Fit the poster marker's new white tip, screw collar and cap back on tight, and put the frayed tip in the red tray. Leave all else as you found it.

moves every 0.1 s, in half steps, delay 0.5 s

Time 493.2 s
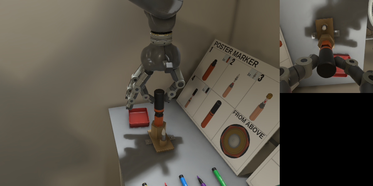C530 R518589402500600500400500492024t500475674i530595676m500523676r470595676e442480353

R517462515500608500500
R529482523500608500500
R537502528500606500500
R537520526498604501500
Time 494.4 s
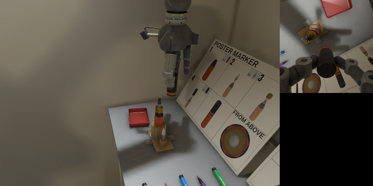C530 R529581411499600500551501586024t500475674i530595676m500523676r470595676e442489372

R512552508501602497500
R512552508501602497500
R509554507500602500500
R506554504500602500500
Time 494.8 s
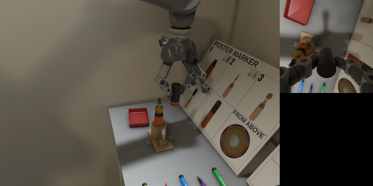C530 R533593414499600500597501523024t500475674i530595676m500523676r470595676e445499379

R505554502499602498500
R503550501501586497500t500524491i500499500m500463483r500499500
R501542502501548497500t500520492m500468486e496522517
R502528499499520498500t500511496m500481493e498518512
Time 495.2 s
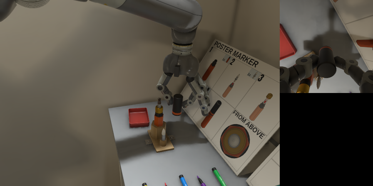C530 R535605416499600500585501447024t500475674i530595676m500523676r470595676e446508384

R500514500500510500500t500501500i500501500m500498500r500501500e499508503
R500502500502506499500t500499500m500501500e499500503
Rt500498500m500502500e499500503
Rt500497500m500503500
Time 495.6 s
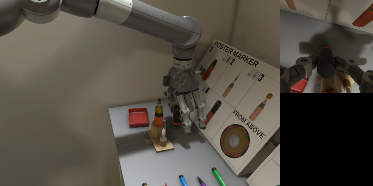C530 R536616416500600500540500408025t500475674i530594677m500523676r470594677e447515388

Rt500497500m500503500
Rt500497500
Ri500508496m500503500r500508496
R500494500t500497501i500517491m500504501r500517491
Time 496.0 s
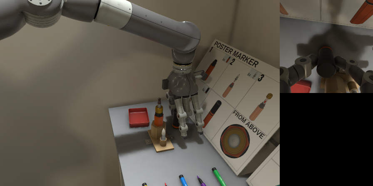C530 R536617416500600500534500406029t500472675i530595676m500525677r470595676e446516389

R500472500t500497501i500522486m500504501r500522486
R499446498500504500500t500497501i500519487r500519487
R493422494500522500500i500513489r500513489
R485410491498544501500t500503500i500510492m500496500r500510492
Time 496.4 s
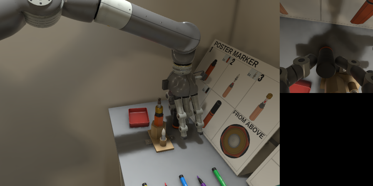C530 R536617416500600500535500406035t500469675i530596676m500528677r470596676e446516389

R477404486498570501500t500507499i500503497m500489498r500503497
R473408481500590500500t500502500i500503497m500498500r500503497
R469414476501600502500t500507498i500499501m500489497r500499501
R465420473499604503500t500500501i500503497m500503501r500502498
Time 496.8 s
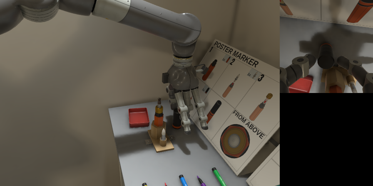C530 R536607415500600500528500404041t500467675i530619662m500531678r470619662e444510389

R457436470499602503500i500503497r500501499
R452460468499600503500i500504496
R457500470499598503500i500505496
R469538476498598501500i500505496
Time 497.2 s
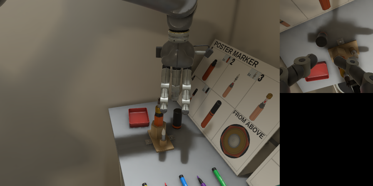C530 R531589412501600501474501403031t500471675i530620661m500525677r470623658e437500390

R480564484498598501500i500504496
R488572492498590501500i500501499
R495562498498566501500i500501499
R499548498500538500500i500503497e500548532
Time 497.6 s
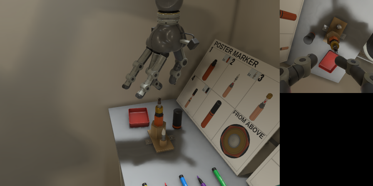C530 R521578405500600501409501458033t500471676i530621660m500527678r470624657e424489395

R499536498500516500500e501544528
R500530500500504500500t500505500i500502498m500497500e501530517
R500518500500504500500m500491500
R499506498500506500500t500505500m500496500
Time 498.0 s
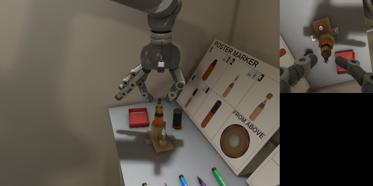C530 R518592403500600500403500522033t500471676i530622659m500527678r470624657e422498404

Rt500505500m500496500
Rt500501500
Rt500512495i500501499m500482493r500497503
Rt500522490i500497503m500466484r500494505
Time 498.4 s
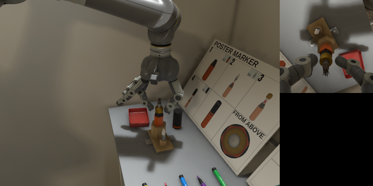C530 R518598403500600500405500530031t500472676i530622659m500526678r470624657e422504408

R500500500500492500500i500493506m500468485r500493506
R500498500500452500500t500521491i500491507r500492506
R500498500500412500500t500521491i500491507m500468485r500492506
R500498500500392500500t500524490i500493505m500464482r500492506
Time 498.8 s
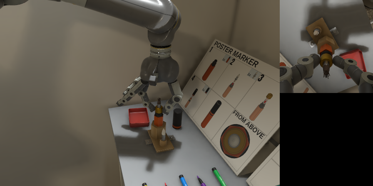C530 R518599402500600500405500533021t500476676i530622660m500521678r470624657e422505408

R500498500500386500500t500527488i500495503m500461479r500492505
R500498500500386500500r500492505
R501498497502386499500t500526488i500497502m500462480r500492505
R501498497502386499500t500525489i500494503m500463481r500492505
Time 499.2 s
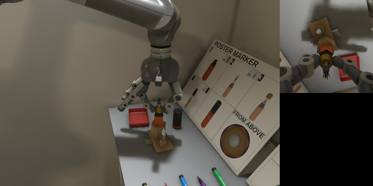C530 R518599402500600500400500508018t500478675i530615666m500519677r470617663e422503407

R500498500500386500500r500492505
R500498500500384500500i500496502r500492504
R500498500500386500500i500495502
R500498500500388500500i500495503
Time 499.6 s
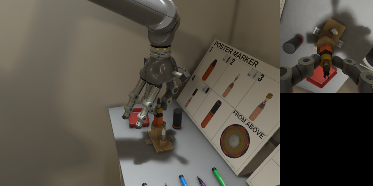C530 R518599402500600500430500428017t500478675i530608670m500519677r470607669e425495400

R500498500500390500500r500497501
R500498500501392502500i500495502
R500498500501392502500i500498500
R500498500500392500500
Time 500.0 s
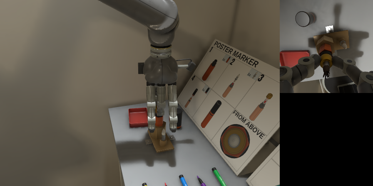C530 R518599402500600500512500401017t500478675i530602673m500519677r470598675e428489391

R500498500500390500500i500499500
R500498500500390500500
R500498500501392502500e513496473
R500498500501392502500
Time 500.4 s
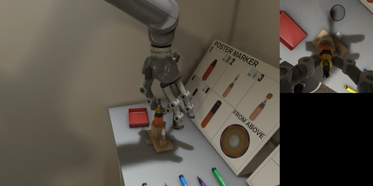C530 R518599402500600500588500453017t500478675i530595676m500519677r470594676e433484381

R500500500500390500500
R499500498500392500500
R497498499500392500500
R498498501500392500500
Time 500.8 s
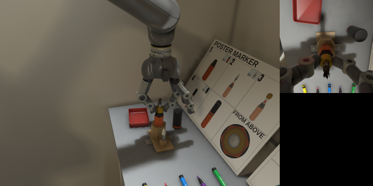C530 R518598403500600500594500535017t500478675i530595676m500519677r470594676e436483374

R500498500498390501500
R499500498498390501500
R499500498500394500500
R499498498500396500500
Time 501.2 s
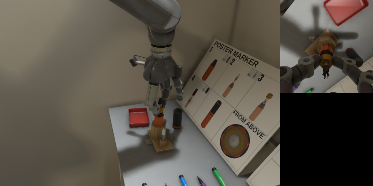C530 R518598403500600500536500593017t500478675i530595676m500519677r470594676e438482367

R500498500500396500500
R500500500500396500500t500523490m500464482
R499500498500396500500t500519492m500470486
R499500498500398500500t500515495i500495502m500477491r500495502
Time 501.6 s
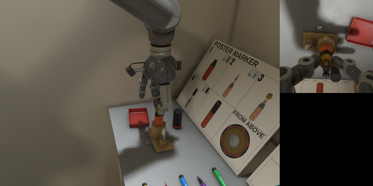C530 R518598403500600500454500589017t500478675i530595676m500519677r470594676e441482360

R500500500500422500500t500507498i500498501m500488496r500498501
R500500500500462500500t500500499i500501500m500499500r500501500
Rt500499500m500501500
R498498501500504500500t500498500i500502499m500502500r500502499
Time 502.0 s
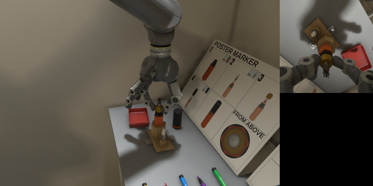C530 R518598402500600500404500528018t500478675i530595676m500519677r470594676e444483354

R500498500500534500500t500497500m500503500
R501500502500574500500m500503499
R501500502500598500500
R501500502500604500500i500509496m500503500r500509496
